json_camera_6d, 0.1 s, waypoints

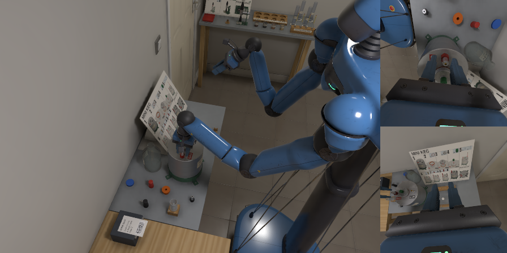R 127 -281 1493, -71 39 59, 18 -71 68, 24. L -32 116 1408, -7 65 76, -94 -29 17, 34. Base. Camera 1355, 2 -68 -73
{"right": {"position": [0.127, -0.281, 1.493], "rotation": [-0.680, -0.591, -0.434, 0.180, -0.709, 0.682], "gripper": 0.024}, "left": {"position": [-0.032, 0.116, 1.408], "rotation": [-0.334, 0.702, -0.629, -0.940, -0.294, 0.171], "gripper": 0.034}, "base": [0.000, 0.000, 0.000]}

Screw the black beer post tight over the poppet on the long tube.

{"right": {"position": [0.129, -0.280, 1.492], "rotation": [-0.679, -0.591, -0.435, 0.181, -0.709, 0.681], "gripper": 0.024}, "left": {"position": [-0.024, 0.131, 1.394], "rotation": [-0.192, 0.756, -0.626, -0.972, -0.235, 0.014], "gripper": 0.034}, "base": [0.000, 0.000, 0.000]}
